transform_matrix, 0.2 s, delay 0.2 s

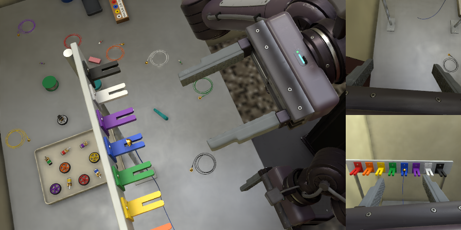R 533 2 679, 98 -15 -16, -14 -99 9, 70. L 456 108 236, 54 -4 -84, -20 -98 -8, 110. Camera 618 131 1020, -14 -37 -92, -87 49 -7
right matrix: 0.172 -0.140 0.975 0.533 0.065 -0.986 -0.153 0.002 0.983 0.090 -0.161 0.679; gripper: 0.070
left matrix: 0.817 -0.199 0.541 0.456 -0.209 -0.977 -0.044 0.108 0.537 -0.077 -0.840 0.236; gripper: 0.110

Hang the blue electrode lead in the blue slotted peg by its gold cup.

done
